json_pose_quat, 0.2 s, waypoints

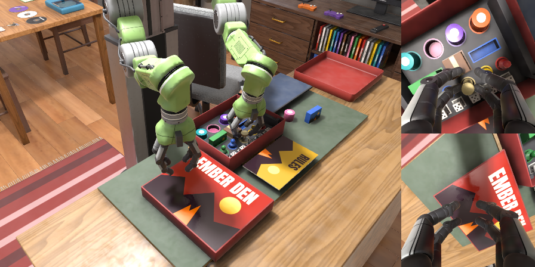R 474 -326 927, 0 0 -100, 51 86 1, 29, tips 18 -23 147, 18 23 147, -18 22 147, -18 -22 146. L 448 -28 861, -22 12 -97, 51 86 -1, 21, tips 18 18 147, 18 -18 147, -18 -19 147, -18 18 147. Base. Camera 969 -731 1546, -55 54 -63, 70 71 0
{"right": {"position": [0.474, -0.326, 0.927], "rotation": [0.000, 0.262, 0.965, 0.003], "gripper": 0.029, "thumb": [0.018, -0.023, 0.147], "index": [0.018, 0.023, 0.147], "middle": [-0.018, 0.022, 0.147], "ring": [-0.018, -0.022, 0.146]}, "left": {"position": [0.448, -0.028, 0.861], "rotation": [0.122, -0.261, -0.957, -0.029], "gripper": 0.021, "thumb": [0.018, 0.018, 0.147], "index": [0.018, -0.018, 0.147], "middle": [-0.018, -0.019, 0.147], "ring": [-0.018, 0.018, 0.147]}, "base": [0.000, 0.000, 0.000]}

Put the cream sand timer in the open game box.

{"right": {"index": [0.018, 0.023, 0.146]}, "left": {"gripper": 0.038, "thumb": [0.018, 0.027, 0.147], "index": [0.018, -0.027, 0.147], "middle": [-0.018, -0.026, 0.145], "ring": [-0.018, 0.026, 0.146]}}
